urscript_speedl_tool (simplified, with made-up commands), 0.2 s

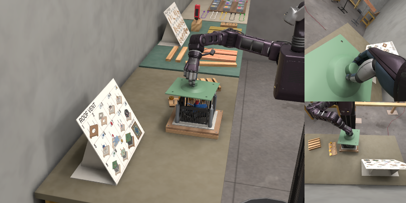R 210 725 1754, 0 100 0, -31 0 -95, 29, tips 15 17 106, 18 59 106, 4 57 106, -8 34 55, -17 33 50. Base. Camera 951, 1 43 90, 100 -2 0

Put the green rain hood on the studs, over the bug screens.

speedl(in_tool([0.009, -0.005, -0.002, 0.00, 0.00, -0.04]), a=5)
rq_move(212)
set_thumb([0.000, 0.000, 0.000])
set_index([0.000, 0.000, 0.000])
set_middle([0.000, 0.000, 0.000])
set_ring([0.000, 0.000, 0.000])
set_little([0.000, 0.000, 0.000])
set_base([0.000, 0.000, 0.00])
